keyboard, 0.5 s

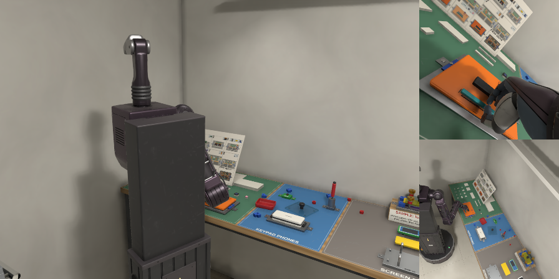R -6 726 1503, 0 100 0, 62 0 79, 0, tips 14 31 91, 15 47 92, 5 36 62, -8 34 55, -18 33 50. Base. Camera 754, 0 27 96, 100 -1 0

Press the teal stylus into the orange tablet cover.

> f12 thumb 1 2 -1 index 0 -2 -1
